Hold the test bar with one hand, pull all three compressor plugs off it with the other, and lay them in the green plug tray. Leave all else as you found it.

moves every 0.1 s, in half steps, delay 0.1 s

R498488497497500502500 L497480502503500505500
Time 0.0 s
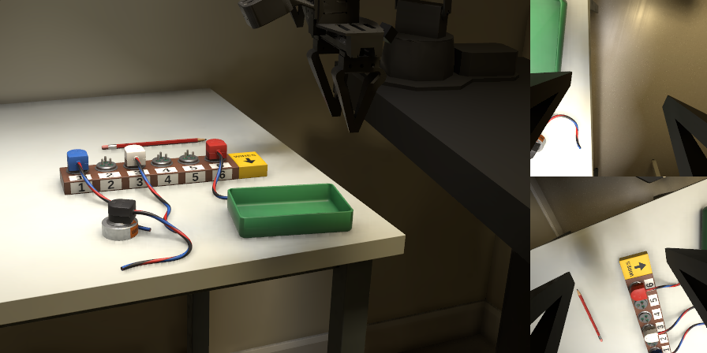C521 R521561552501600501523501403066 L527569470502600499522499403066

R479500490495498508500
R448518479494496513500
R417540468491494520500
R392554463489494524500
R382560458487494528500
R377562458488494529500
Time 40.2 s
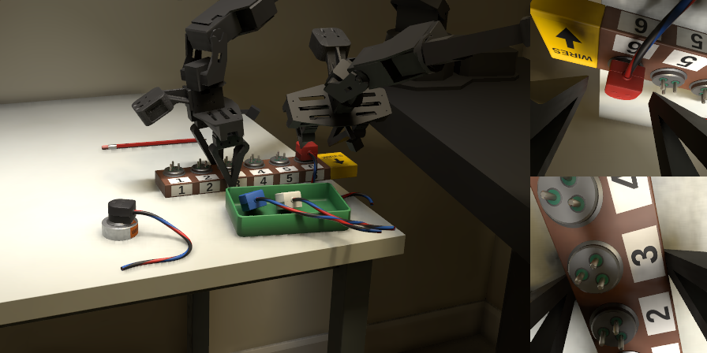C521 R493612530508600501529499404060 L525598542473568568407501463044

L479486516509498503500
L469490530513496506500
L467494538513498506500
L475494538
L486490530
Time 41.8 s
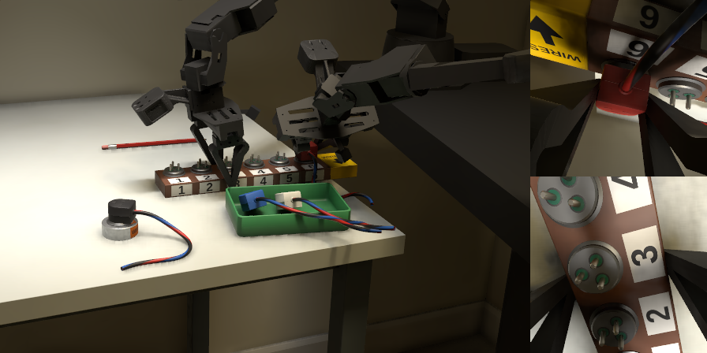C521 R493612530508600501529499404060 L522603548473564572408505461027

L470362531510500541500
L471362533504502550500
L473362527514500532500
L475360521524500511500
L477360515533496493500
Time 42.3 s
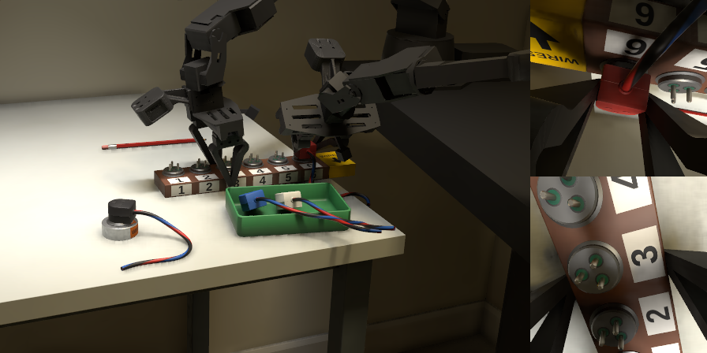C521 R492612531508600501531499405060 L521602549467564569408496460027

L477358515538492485500
L474360519529494500500
L475364524517498522500
L475366528506500542500
L475366531503502548500
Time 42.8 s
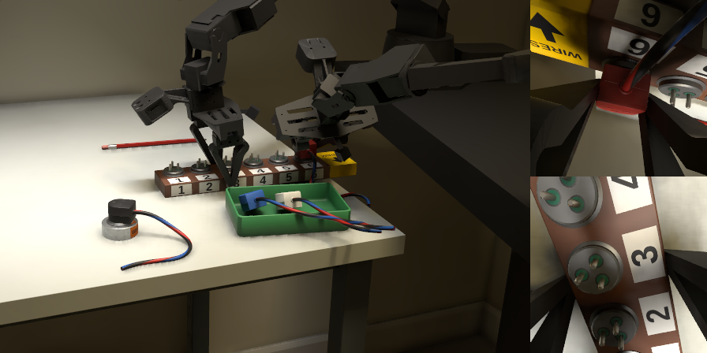C521 R492612530508600501530499405060 L521602548473563572408506460027

L474364526511502531500
L476362518524500508500
L477360515533496493500
L475358514538492485500
L476360518529494500500
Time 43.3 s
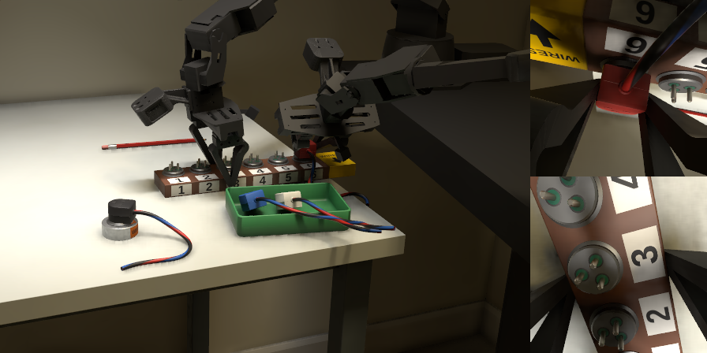C521 R492612531508600502531499405060 L521602548470564571408499461027

L476364522517498522500
L474366526505502540500
L475366528500502548500
L473362525511500531500
L474360519524500511500
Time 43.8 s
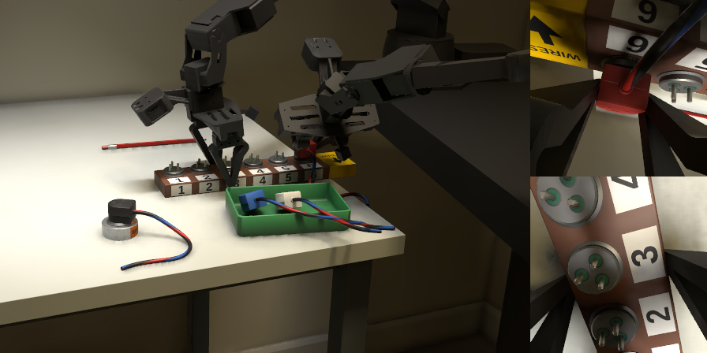C521 R492612531508600502531499405060 L521602549469564571408499461027

L474358515535496491500
R512532511506504494500 L475358514538492485500
L473360517529492500500
L474364522517498522500
L474366526506502542500
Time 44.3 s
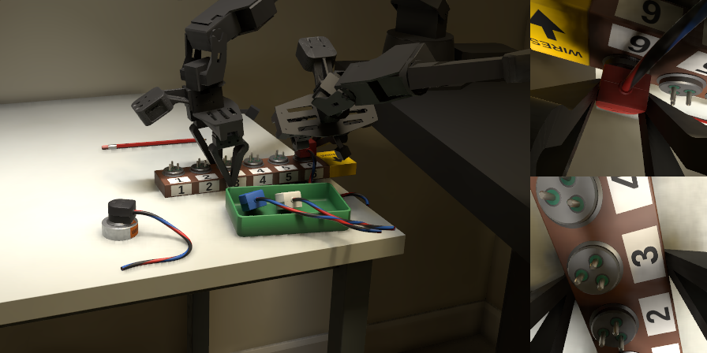C521 R492612530508600501530499405060 L521601548473563573409506460027

L474366529501502549500
L473364525512500533500
L474362519524498511500
R514532510 L475360514535496491500
L474360512537492483500
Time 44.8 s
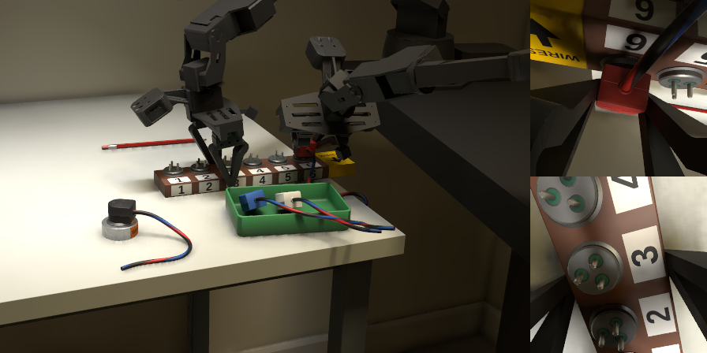C521 R492612531508600502531499405060 L521602549467564570408495461027

L475362516528494499500
L475364521517498522500
L474364526506502542500
L475364528503502548500
L475362524511500531500
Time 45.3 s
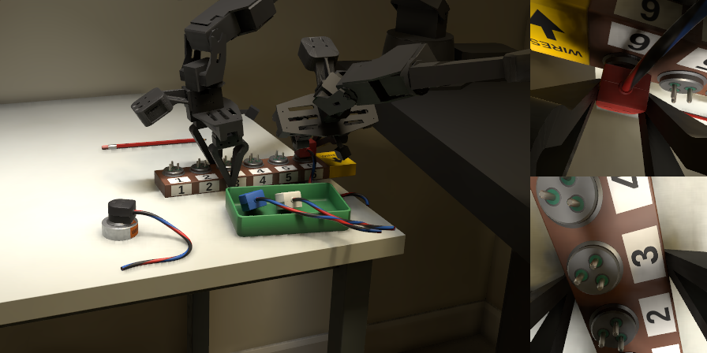C521 R492612531509600501531499405060 L521602549470563572408501461027

L476360518523498509500
L475360514532496491500
L475360514537492483500
L473360517529494500500
L472360523518498524500
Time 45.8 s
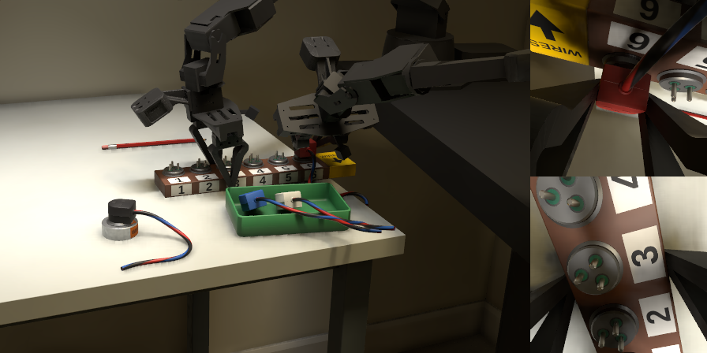C521 R492612531509600501530499405060 L521601548472563572408504460027

L473362527507502541500
L472362530501502549500
L473362527503502546500
hold
hold
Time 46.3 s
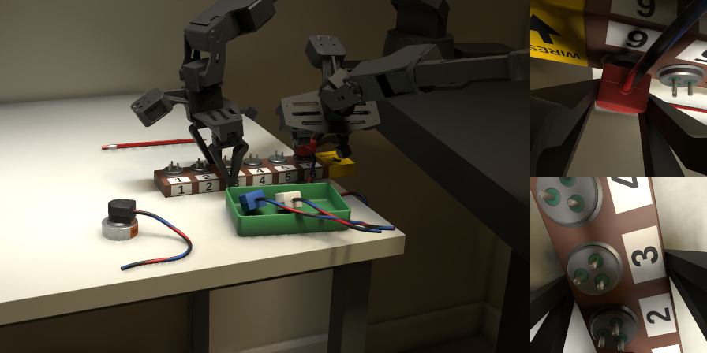C521 R492612531509600502531499405060 L521601549466564569408493461027

hold
L473364517524500511500
L473364513531498496500
L473362510538494482500
L473362510541490478500
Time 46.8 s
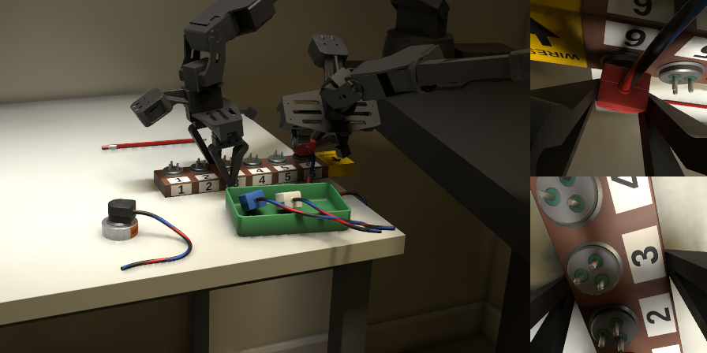C521 R492612531508600502532499405060 L521601550465564569408492462027

L474364515529494498500
L474366522517498522500
L474370526506500542500
L474370529499502550500
L474368526502500544500
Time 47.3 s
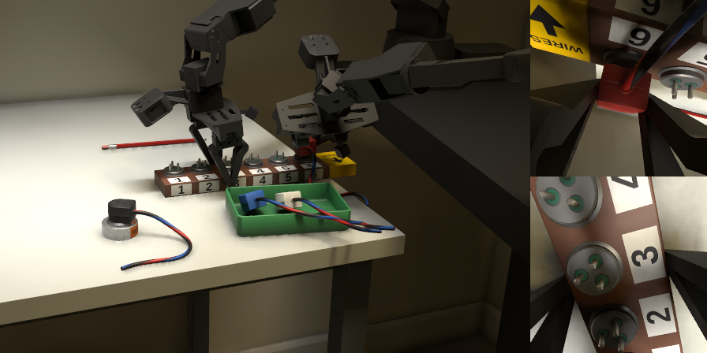C521 R492612531509600502531499405060 L521601549470563572408501461027

L475368524509502535500
hold
hold
L475366516524500508500
L475364514533498495500
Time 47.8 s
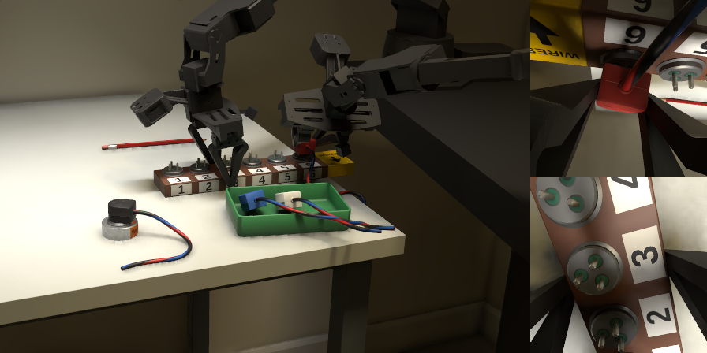C521 R492612531509600502532499405060 L521601550464564568408489461027

L476364511538494482500
L476364511539490479500
L475368514528494499500
L479376516513502523500
L487398520497506540500
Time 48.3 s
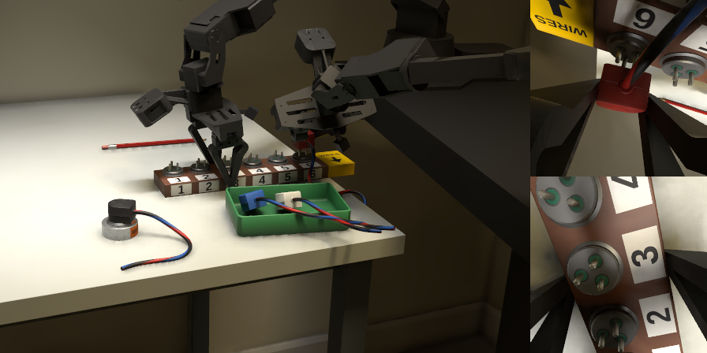C521 R492612531509600502531499405060 L520597549471560574410508458027

L494418523490506547500
L499424524493504538500
hold
hold
L488424508508500512500
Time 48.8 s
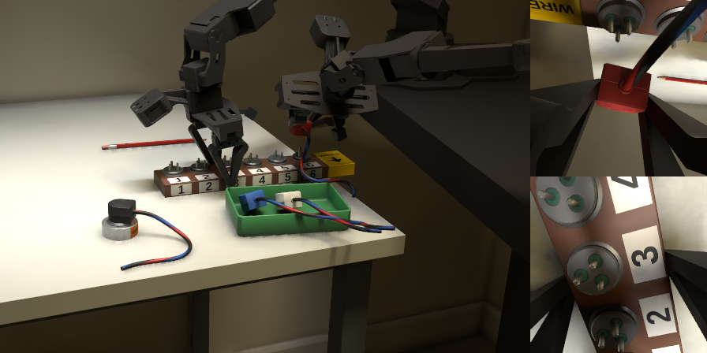C521 R492612531509600502531499405060 L520594551462559571409487462027

hold
hold
R502500499502502499500 L494414499509498506500
R490472492497500502510 L503406486507498503500
R489466490495500503500 L511402469499494496500
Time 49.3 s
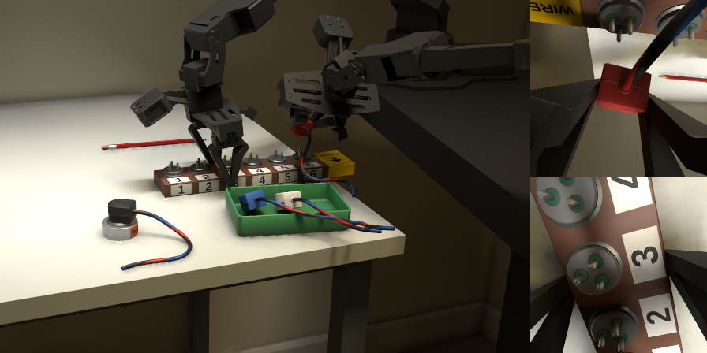C521 R492612531509600502531499405060 L520594551461560570409485463027

R488462489493500507500 L516406451493492490500
R496462491490500514500 L521416434485488481500
R509458496488500522500 L524424420479488478500
R523454499484500530500 L519430409476486475500
R536454500482498535500 L514434400475488476500
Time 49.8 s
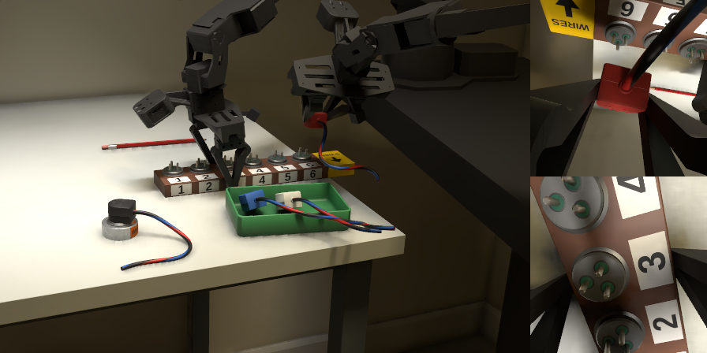C521 R493613532508600502531500405066 L524588543465569563409491459027

R544458505482498538500 L500442390476488478500
R546462508480500539500 L485450381479488478500
R543464510481498536500 L473456386484490482500
R536466508481498534500 L470460403487490487500
R521468503 L477458436493494493500
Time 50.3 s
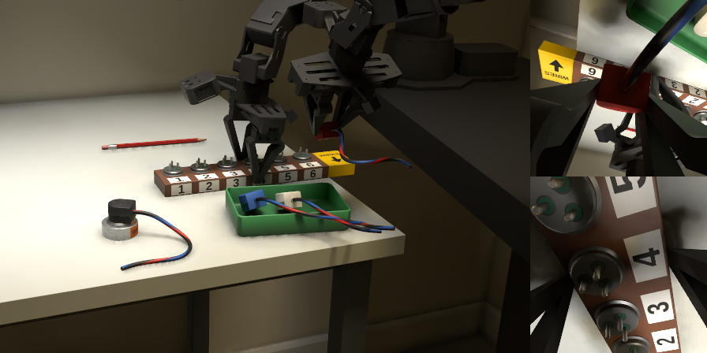C521 R503611535484599494530499405066 L526587519478588543412501452027

R509470496489496517500
hold
hold
hold
L499496510506502506500
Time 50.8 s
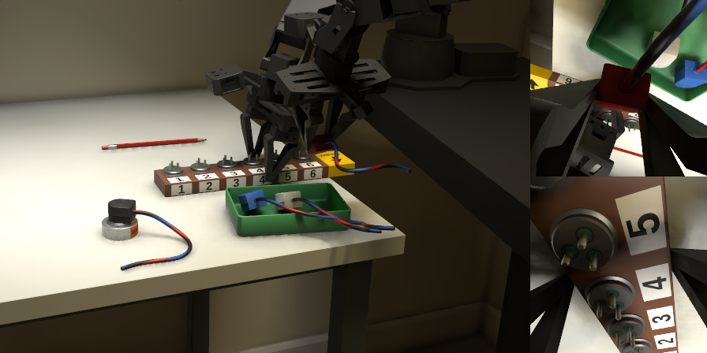C521 R506611537476597490531498405066 L523588510482591537414503449027

L502544511
L502580513503502505500
L502602513
L502586513
L500556512
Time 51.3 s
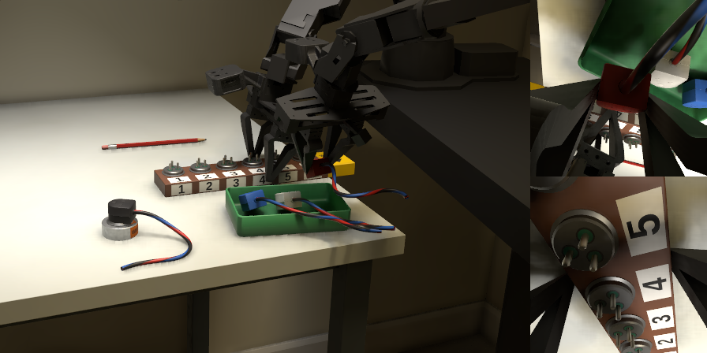C521 R506611537476597490531499405066 L523600511481591538414503450027

L499526510
hold
hold
hold
hold
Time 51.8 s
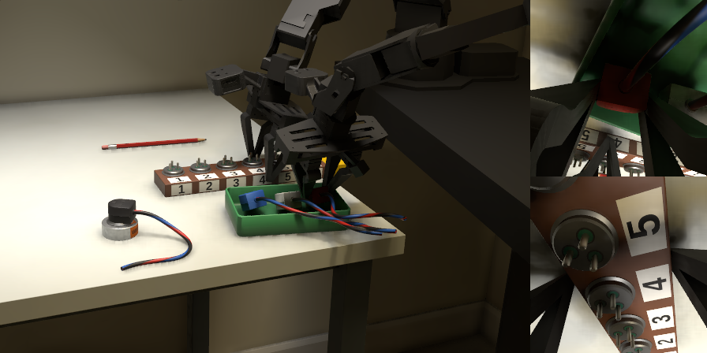C521 R506611537476597490532499405066 L524608512481591538413502450027

hold
hold
hold
hold
hold
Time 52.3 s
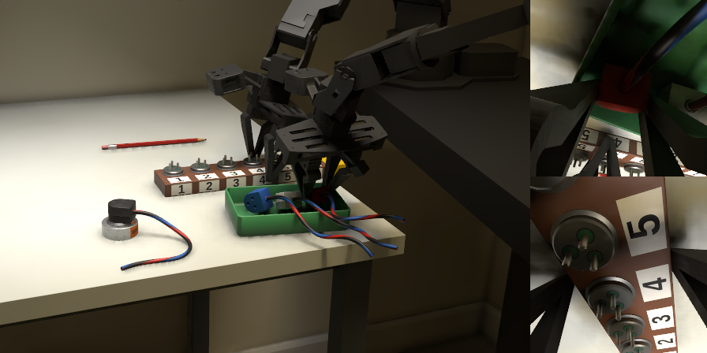C521 R506611537476597490532499405066 L524608512481591538413502450027

hold
hold
R492470491493500504460 L501494504502500503510
R492470491493500504460
R492470491493500504490
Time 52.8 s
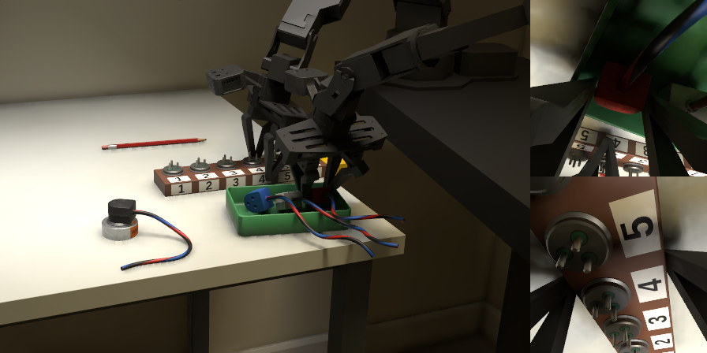C521 R506611537476596490532498405060 L523608512480590538414502450037

R492470491493500504490
R486470490493500504490 L502484503
R457462482492502505500 L500446500
R424454475489502505500 L498404497504500502500
R393448472487504506500 L500370493
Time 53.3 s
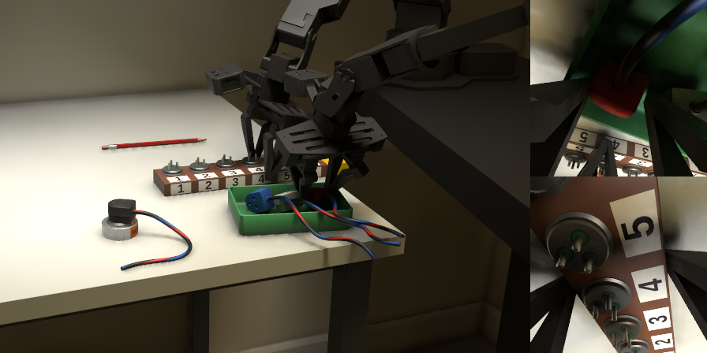C521 R505610536476596490532498405060 L524608511481591537414503450037

R379452476 L499344491508500509529
R380458480489506505500 L508342483
R383462478491506504500 L520350472
R387468476492506505500 L534350461
R393472474 L548348452505498504500
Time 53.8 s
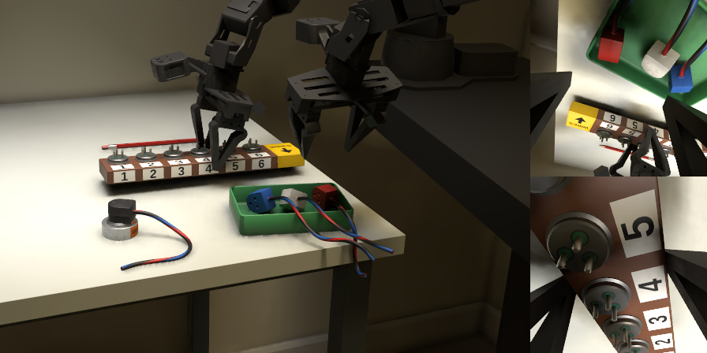C521 R487607535475596487530495405060 L526590508481591538413502450066

R411478477493504507500 L558350443
R432484480494504506500 L564356437
R462492486497502502500 L562372438
R485500491500500500500 L552392445
R495494492 L534422461
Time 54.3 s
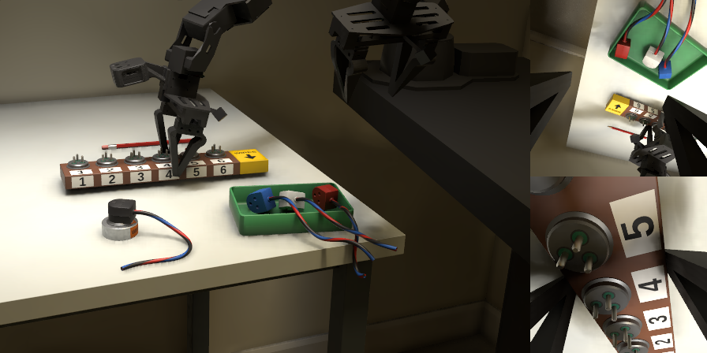C521 R473609534475596488527495404060 L539566497481590538414503450066

hold
hold
hold
R492482488495500503510 L499468496
hold
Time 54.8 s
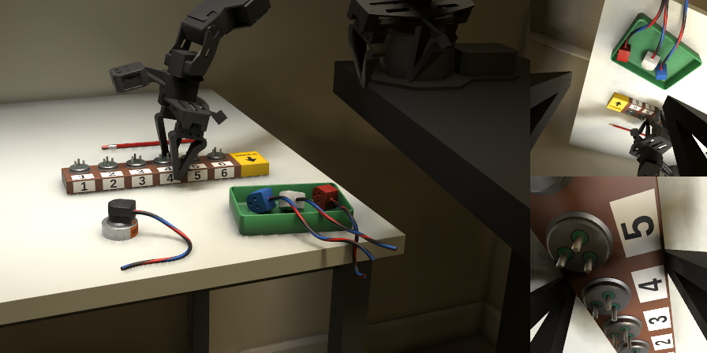C521 R473610534476596489527496404060 L542562493481591538414503450066

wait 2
R492476491
R493448490496498505500
R497416492
R504394495494500506500
R511376495
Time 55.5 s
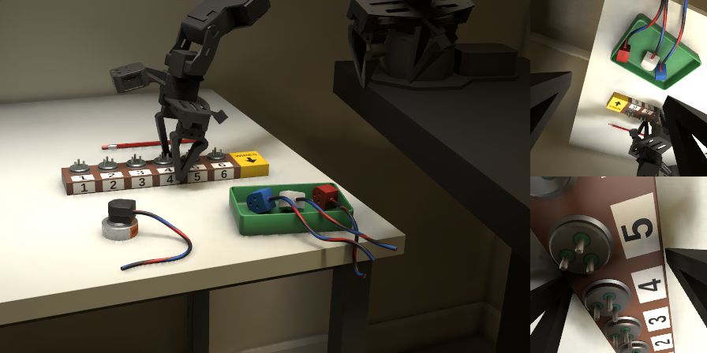C521 R474610535477597490527496404066 L542562493481591538414503449066

R527372501
R540372507494500506500
R542374509
R537386509
R523412506
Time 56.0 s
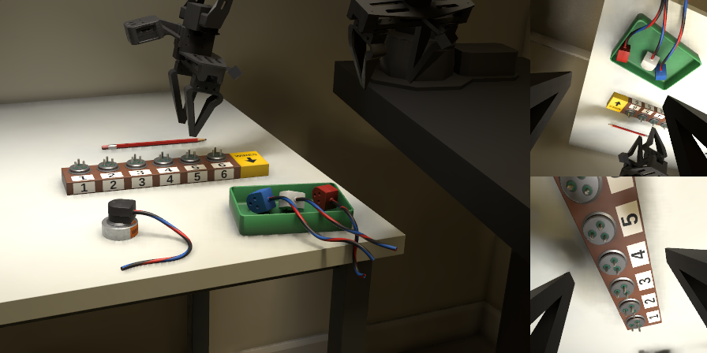C521 R479592536476596489527495404066 L542562493481591538414503449066

R510438505496500505500
hold
R499462498
hold
hold
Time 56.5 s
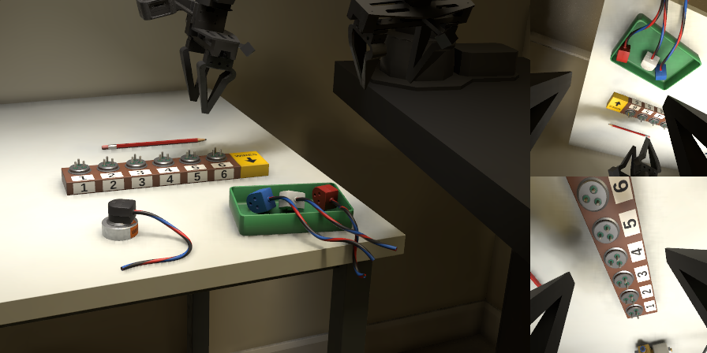C521 R482586538476597489527496404066 L542562493481591538414503449066

hold
hold
hold
hold
hold
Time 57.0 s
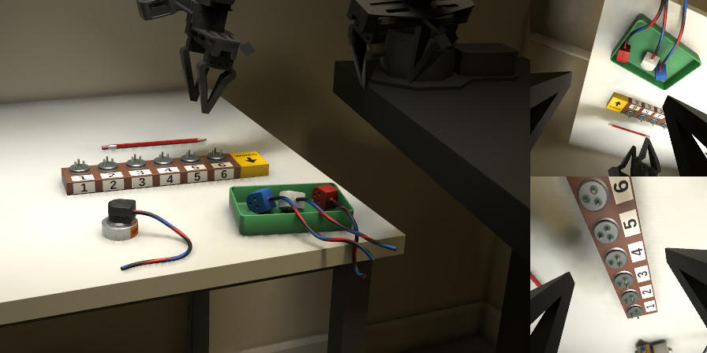C521 R482586538476597489527496404066 L542562493481591538414503449066

hold
hold
hold
hold
hold
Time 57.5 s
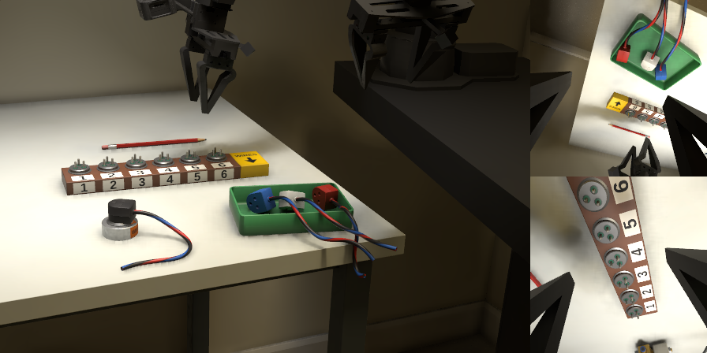C521 R482586538476597489527496404066 L542562493481591538414503449066

done
